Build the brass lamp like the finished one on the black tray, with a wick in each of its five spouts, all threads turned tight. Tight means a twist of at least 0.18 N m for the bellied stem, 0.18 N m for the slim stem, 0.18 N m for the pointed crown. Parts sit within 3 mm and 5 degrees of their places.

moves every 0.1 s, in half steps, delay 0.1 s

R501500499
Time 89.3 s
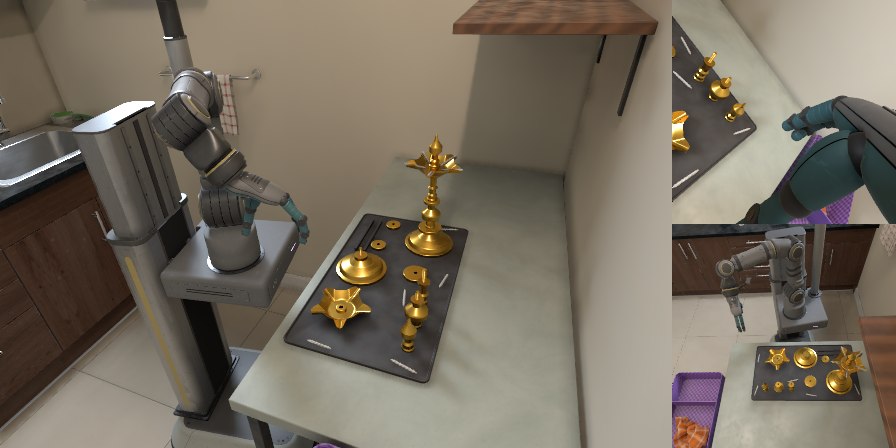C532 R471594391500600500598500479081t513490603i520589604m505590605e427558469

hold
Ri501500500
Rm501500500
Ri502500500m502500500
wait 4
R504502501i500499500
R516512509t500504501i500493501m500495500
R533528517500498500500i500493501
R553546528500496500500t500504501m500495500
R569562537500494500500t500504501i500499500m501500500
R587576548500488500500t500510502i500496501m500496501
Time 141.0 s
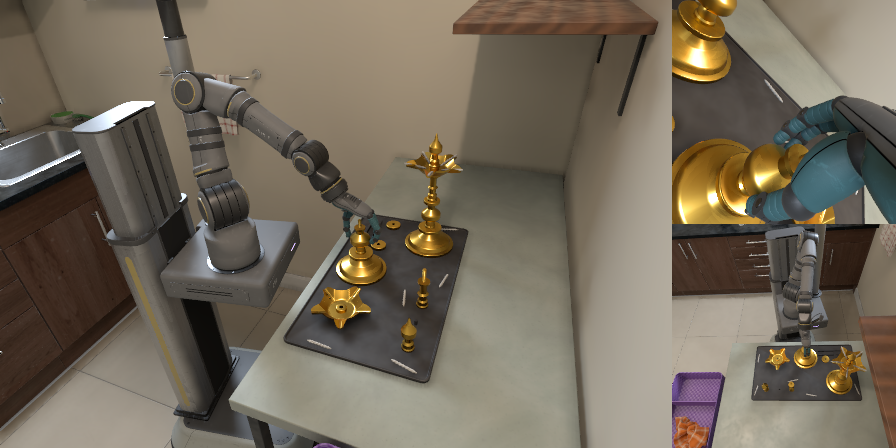C532 R507640452500600501596500473048t512509605i520570606m506570605e417560485

R500504497499368501500
R501500496500390497500
R501498496498432496500
hold
R501498499499492499500
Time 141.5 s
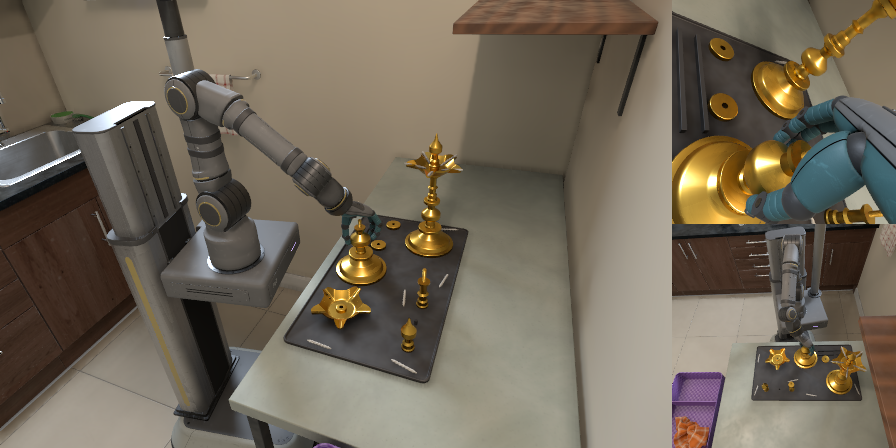C532 R507640451500600500592500539048t512509605i520570606m506570605e423558471

hold
hold
Rt501502500i500497500m500496500
Rt501504500i500496500m500495500
Ri500496500m500495500
R501500501t500499500i500495500m500495500
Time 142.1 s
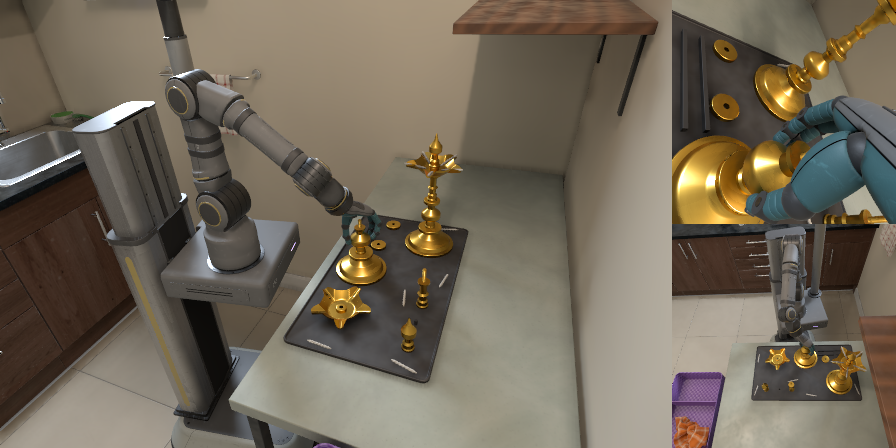C532 R507640451500600500592500540045t513510605i520568606m506567606e423558471

Ri500495500m500500499
Rt500500499i500499500m500499500
Rt501511498i499497499m500495498
Rt501520497i499492498m499490498
Rt502524495i499488497m499488496
R501500499500506500500t502523496
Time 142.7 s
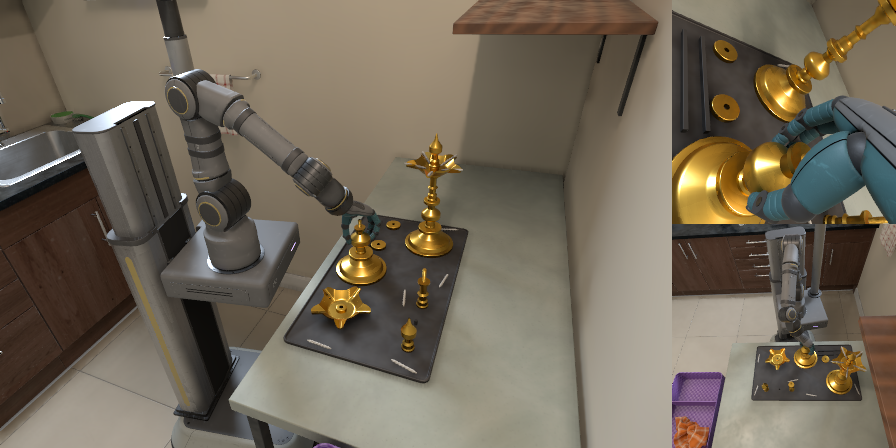C532 R507640452500600500592500540040t512512604i520564605m505565605e423558471

R501500499500514500500t502520496i499490498m500489497
R501500499500526500500t501517498i499492499m500491498
R501502496500534500500t502519497i499491499m500490498
R501504496500540500500t504522496i498490498m499488497
R501504496500542500500t505524495i498489498m499487496
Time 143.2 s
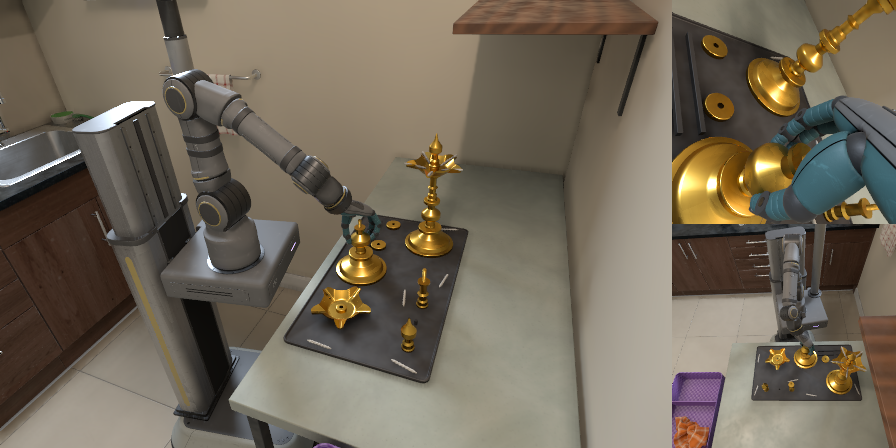C532 R507640452500600500597500526040t510512604i521563605m506565605e420558473

R501504496500534500500t506524495
R501504496500526500500
R501504496500520500500t507524495
R501504496500518500500
R501504496500516500500
